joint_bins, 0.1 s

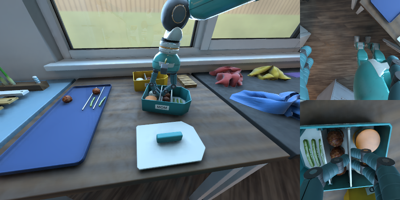R joints 53 86 -62 120 79 -66 15, 375 -336 59, 7 6 -100, 82 56 9, 0, tips 0 -8 145, 12 7 146, -12 7 146. L joints 126 88 -73 121 -50 104 -24, 298 239 424, 0 0 -100, 0 -100 0, 126, tips 0 75 145, 12 -74 147, -12 -74 147. Torso joints 476. Base. Head -46 36. Camera 169 -63 265, 57 -58 -58, -72 -70 0

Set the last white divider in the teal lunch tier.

128 128 128 128 128 128 128 0 128 128 128 128 128 128 128 128 128 128 128 128 128 128 128 128 255 128 128 128 128 128 128 128 128 128 128 128 128 128 128 128
